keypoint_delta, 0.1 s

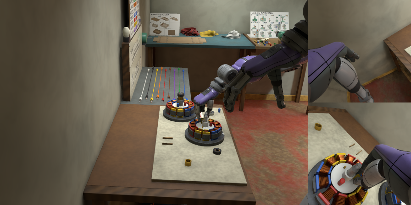R 216 596 1215, -2 100 -1, -97 -2 -25, 0, tips 16 36 125, 16 58 126, 6 44 64, -10 42 57. L 225 269 628, 0 100 0, 100 0 0, 96, tips 15 12 123, 21 -106 124, 4 -106 125, -13 -107 122. Base. Camera 684, 0 39 92, 100 -1 0

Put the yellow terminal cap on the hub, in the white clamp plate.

R500503500t502520492i503480492m500501499r500501499 B500500500
